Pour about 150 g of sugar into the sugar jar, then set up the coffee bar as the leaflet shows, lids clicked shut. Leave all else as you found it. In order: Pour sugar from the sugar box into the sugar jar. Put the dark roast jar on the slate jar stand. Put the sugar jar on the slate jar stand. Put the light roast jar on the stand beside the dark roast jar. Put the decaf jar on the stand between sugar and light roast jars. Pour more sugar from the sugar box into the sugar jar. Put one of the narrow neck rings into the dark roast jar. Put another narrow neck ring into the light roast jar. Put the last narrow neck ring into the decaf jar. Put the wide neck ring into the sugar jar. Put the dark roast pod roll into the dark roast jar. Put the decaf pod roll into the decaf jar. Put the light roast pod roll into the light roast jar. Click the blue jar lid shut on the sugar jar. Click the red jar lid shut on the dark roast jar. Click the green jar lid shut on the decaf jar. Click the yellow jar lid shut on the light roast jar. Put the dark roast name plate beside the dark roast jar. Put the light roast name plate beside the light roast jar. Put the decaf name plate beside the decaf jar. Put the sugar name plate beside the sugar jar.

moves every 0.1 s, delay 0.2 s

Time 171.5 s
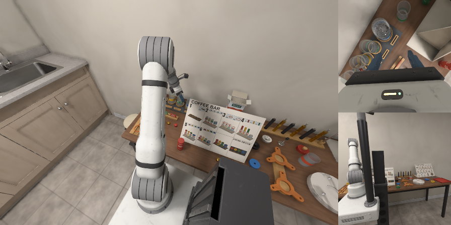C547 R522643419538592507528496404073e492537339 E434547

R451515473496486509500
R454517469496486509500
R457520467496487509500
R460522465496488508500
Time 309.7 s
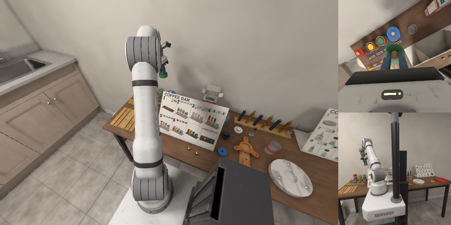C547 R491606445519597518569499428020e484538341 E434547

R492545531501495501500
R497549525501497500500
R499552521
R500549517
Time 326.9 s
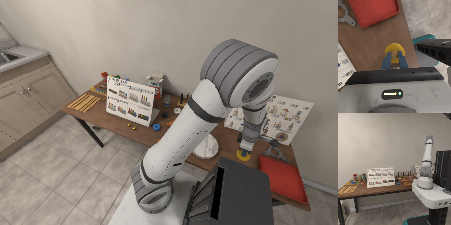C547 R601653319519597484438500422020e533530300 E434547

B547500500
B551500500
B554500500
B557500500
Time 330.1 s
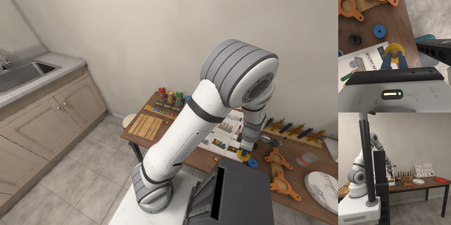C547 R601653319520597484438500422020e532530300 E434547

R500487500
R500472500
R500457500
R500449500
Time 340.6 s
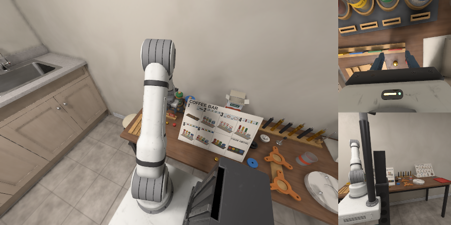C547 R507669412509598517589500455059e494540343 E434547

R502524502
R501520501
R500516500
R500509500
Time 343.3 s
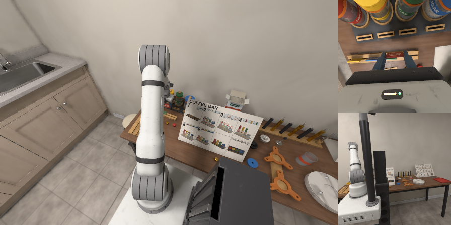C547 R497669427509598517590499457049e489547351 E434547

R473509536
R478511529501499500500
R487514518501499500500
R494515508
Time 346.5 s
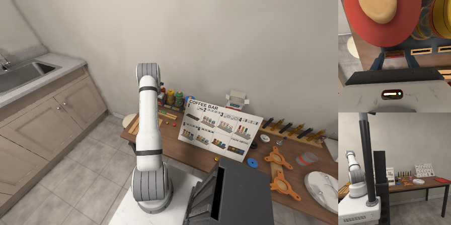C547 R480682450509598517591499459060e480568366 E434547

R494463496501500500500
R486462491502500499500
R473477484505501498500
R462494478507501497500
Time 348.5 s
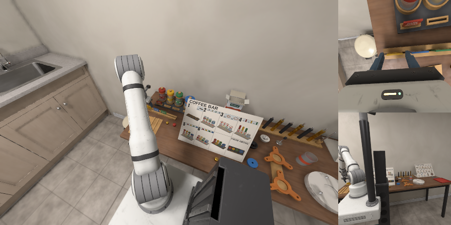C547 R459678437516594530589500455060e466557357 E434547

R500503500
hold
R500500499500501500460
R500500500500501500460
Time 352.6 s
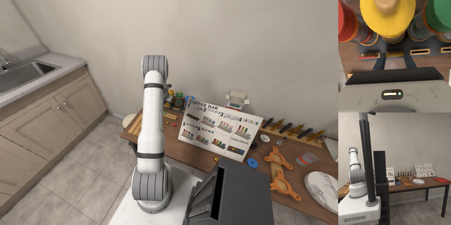C547 R499679442514594530592499460049e489558360 E434547

R500506499
hold
hold
hold
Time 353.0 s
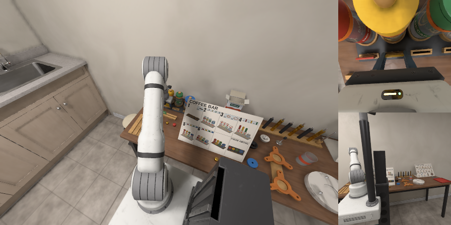C547 R499682442514594530592499460049e489559361 E434547

R500500500500500500511
hold
hold
hold
R500500500
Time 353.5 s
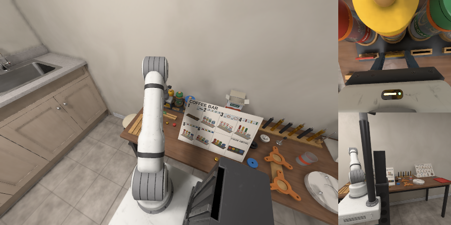C547 R499682442514594530592499460060e489559361 E434547

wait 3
R500487499
R498475496499501500500
R493470482497501501500
R487474468494502503500
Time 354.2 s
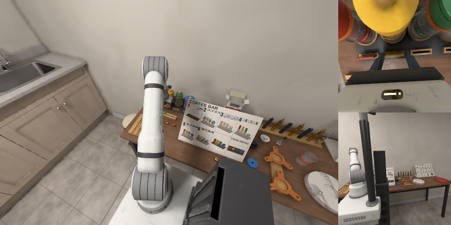C547 R499680442514594530592499460060e489558360 E434547

R484482461493503504500
R484492461493503504500
R487498469494502503500
R491499478496501502500
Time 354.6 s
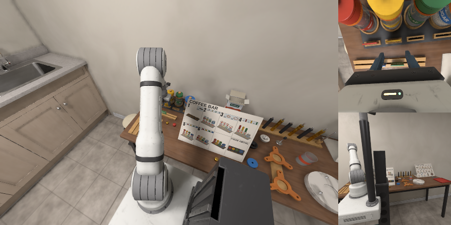C547 R494670431511597524591500458060e487547352 E434547

R496499489
R499500496
hold
hold
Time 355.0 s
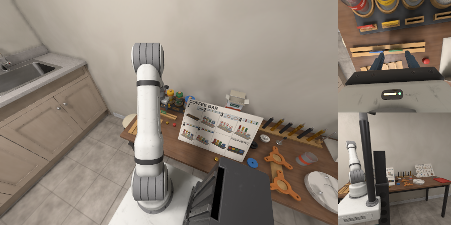C547 R490669421509598518590500456060e486543348 E434547

R502510501
R503520502499501500500
R503524502
R502522500
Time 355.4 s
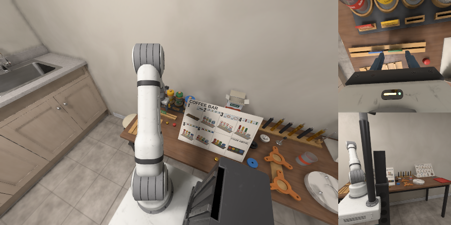C547 R491672421508598517590500456060e486544349 E434547

R501520499
R500516500
R500509500
hold
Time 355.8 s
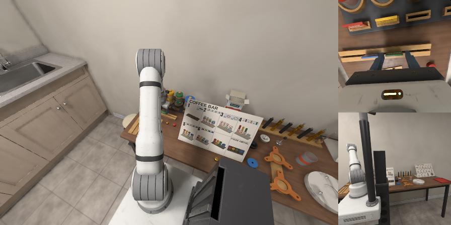C547 R491681421509598516589500455060e486550354 E434547

hold
R500500500500500500460
R500500500500500500460
R500500500500500500460
R500500500500500500460
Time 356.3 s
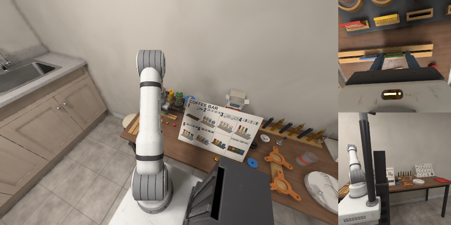C547 R491683421509598517589500455060e486551355 E434547

R500500500500500500460
R500500500500500500490
R500500500500500500490
R500500500500500500490
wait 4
R502489501
R506478503
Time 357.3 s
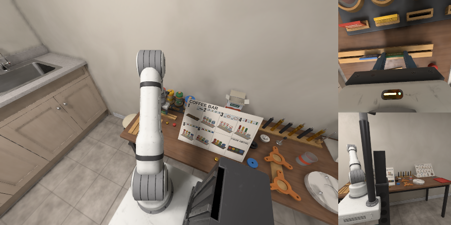C547 R491683421509598517589500455049e486551355 E434547

R518473509501499500500
R530477515500498500500
R539486521500498500500
R543495522500498500500
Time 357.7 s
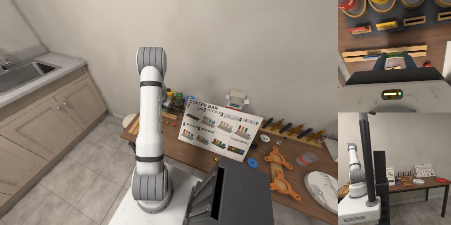C547 R495675423509598517590500456049e488548352 E434547

R540503520500498500500
R532508516500498499500
R520512510
R509513505
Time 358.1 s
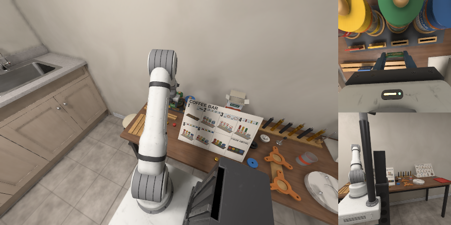C547 R512672431507598517591501459049e497551354 E434547

R503509501
R500503500
hold
hold
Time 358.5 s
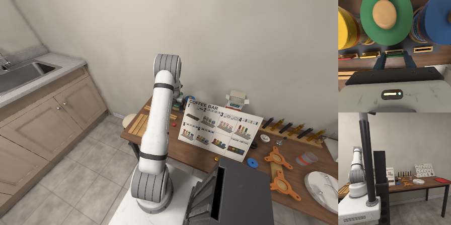C547 R517677434508598517592500460049e501556357 E434547

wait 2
R499501500
R499502500
R499503500
R499503500
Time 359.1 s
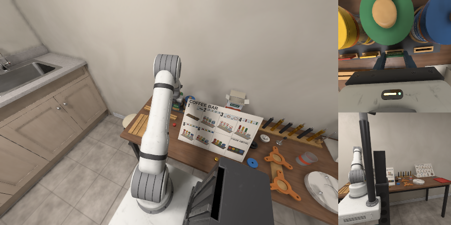C547 R517677434508598517591500460049e500556358 E434547

R500503500
R500502500
R500502500
R500503500
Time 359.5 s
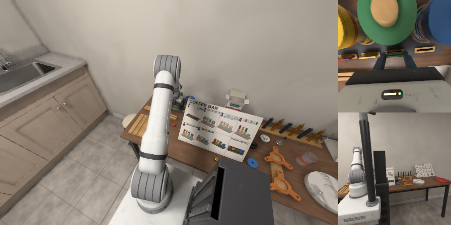C547 R517679434508598517591500460049e500557358 E434547

R500506500
R500507500
R500505499
hold
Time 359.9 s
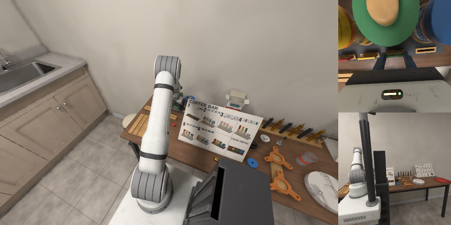C547 R517681434508598517591500460049e500558359 E434547

hold
R500500500
R500500500500500500511
hold
hold
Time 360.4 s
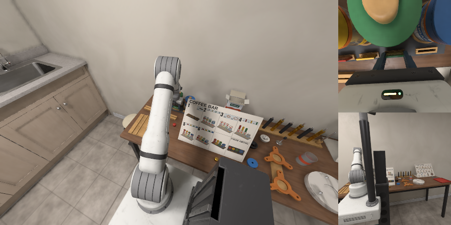C547 R517681434508598517592500460049e501559359 E434547

hold
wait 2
R500487500
R498474500
R490463499499500500500
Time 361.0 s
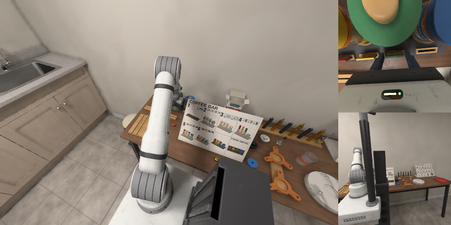C547 R517681434508598517592500460060e501559360 E434547

R479463497498500501500
R463476495497501502500
R451494493495501502500
R445504494495501502500
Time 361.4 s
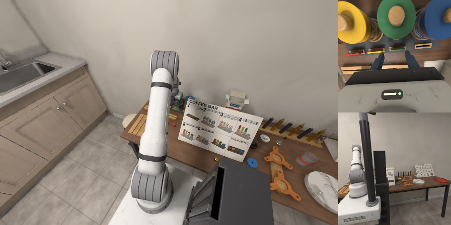C547 R512668433508598516592500460060e497551354 E434547

R445506493495502502500
R450505492496502503500
R456504494496501503500
R466503496497500502500
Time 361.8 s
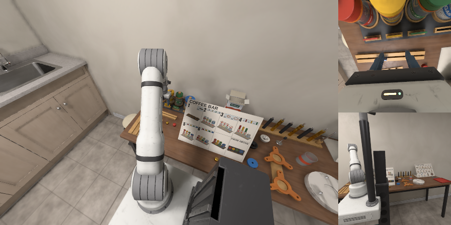C547 R490667430505599509591499458060e487550354 E434547

R477502497498500501500
R489501498
hold
R500500500
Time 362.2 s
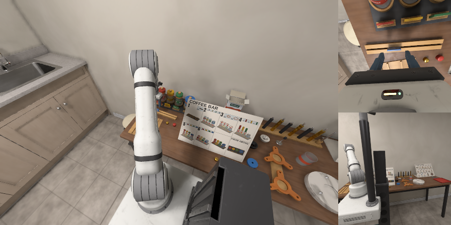C547 R476669428503600505590500457060e480551355 E434547

hold
R500502500
R502510500
R504519500500501500500
R504523500
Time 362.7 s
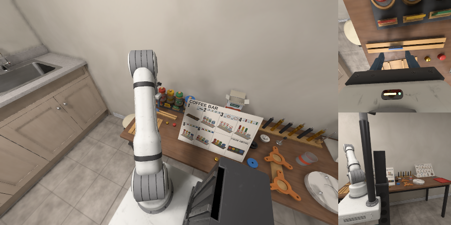C547 R474669428503600505590500457060e479551355 E434547

R503522500
R501519500
R500516500
R500509500
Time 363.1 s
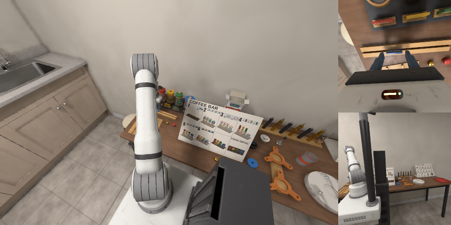C547 R475678428503600505590500456060e480556359 E434547

hold
hold
R500500500500500500460
R500500500500500500460
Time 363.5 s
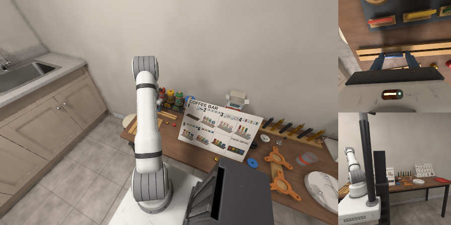C547 R476682428503600505590500456060e479558361 E434547

R500500500500500500460
R500500500500500500460
R500500500500500500490
R500500500500500500490
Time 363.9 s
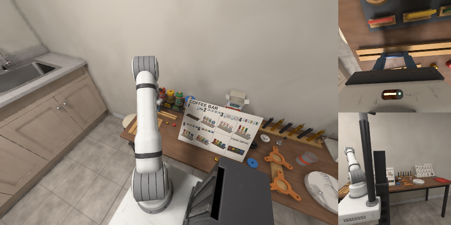C547 R476682429503600505590500456049e479558361 E434547

R500500500500500500490
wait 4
R501487500
R505474500
R518465499
R531466498
R544476498500499500500
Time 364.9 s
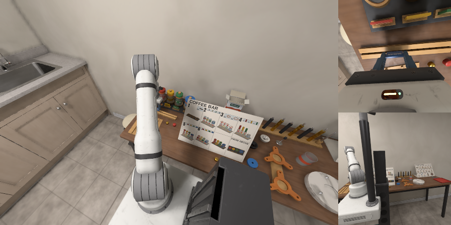C547 R476679428503600505590500456049e480555358 E434547

R551489497
R555497497500499500500
R556499497500499500500
R556499496
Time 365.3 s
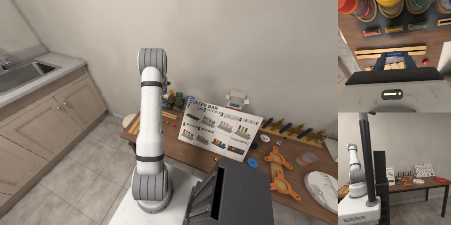C547 R491667428502600505590500457049e489549354 E434547

R555500496500499499500
R555501497500498499500
R554503497
R545512497
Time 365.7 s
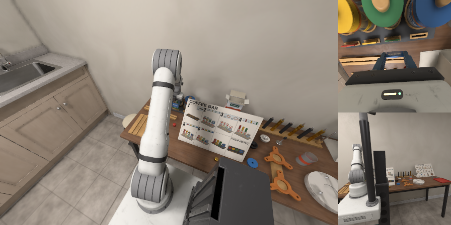C547 R518667426502600505591501458049e502550352 E434547

R534521498500499500500
R519523500
R507520499
R501511499
